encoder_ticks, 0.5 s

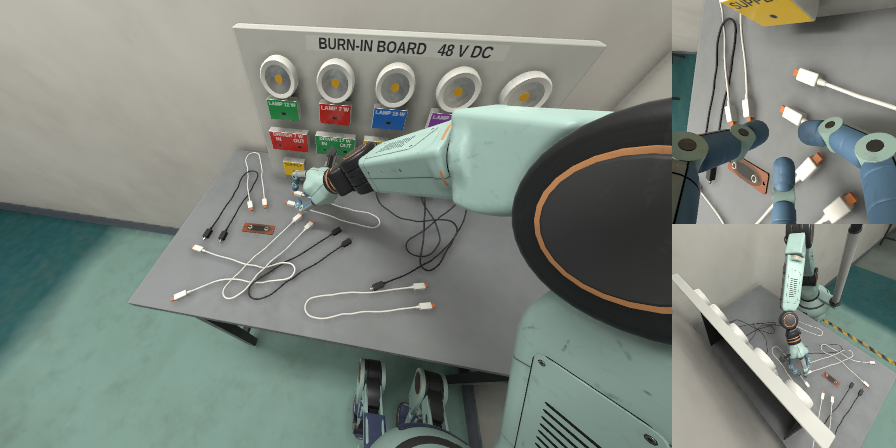R joints -29 16 103 63 24 88, 486 392 872, 30 66 -69, -29 -63 -72, 26, tips 0 -22 146, 18 10 146, -18 10 147. Torso joints 87. Base. Head 10 54. Camera 74 223 1323, 58 10 -80, 17 -99 0
1714,2234,3218,2762,2318,3051,26,0,-22,146,18,10,146,-18,10,147,87,0,0,2048,2160,2658

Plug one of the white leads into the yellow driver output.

1716,2263,3216,2828,2313,2964,26,0,-22,146,18,10,146,-18,10,146,87,0,0,2048,2160,2658
